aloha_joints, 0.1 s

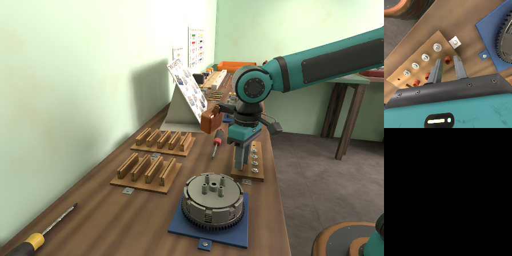R joints -18 -2 110 0 73 36, 592 177 32, 0 0 -100, 31 95 0, 28. Camera 532 744 371, 32 -86 -39, -93 -36 1
[-0.320, -0.040, 1.914, 0.003, 1.268, 0.630, 0.26]

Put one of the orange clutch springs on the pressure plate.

[-0.320, -0.039, 1.922, 0.003, 1.256, 0.629, 0.26]
